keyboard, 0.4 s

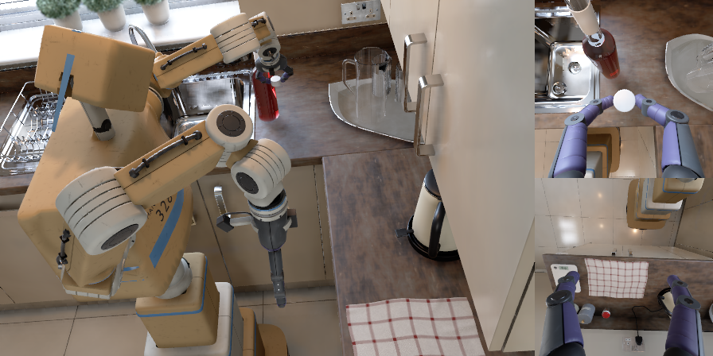R -84 770 545, 0 100 0, 0 0 100, 126, tips 0 -74 146, 0 74 147. L -109 972 1379, 0 88 48, 100 -1 1, 26, tips 0 22 146, 0 -20 146. Camera 1221, -10 71 70, 99 14 0

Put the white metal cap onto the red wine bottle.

L> a18 r68 w51 q23 x15
